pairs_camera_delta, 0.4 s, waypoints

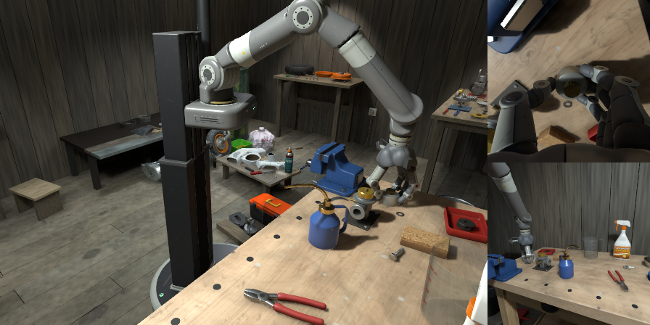R 470 103 1072, 0 91 41, 99 -6 15, 52, tips 0 -34 175, 30 27 176, 0 41 178, -30 27 176. Camera 558, 1 -91 -41

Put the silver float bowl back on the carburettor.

position x=+1 y=-26 z=-12 rotation rx=+0.1 ry=-6.7 rz=-3.0 grip=-15 thumb thumb_x=+0 thumb_y=+20 thumb_z=-6 index index_x=+0 index_y=-6 index_z=-1 middle middle_x=+0 middle_y=-25 middle_z=-5 ring ring_x=+0 ring_y=-4 ring_z=-1
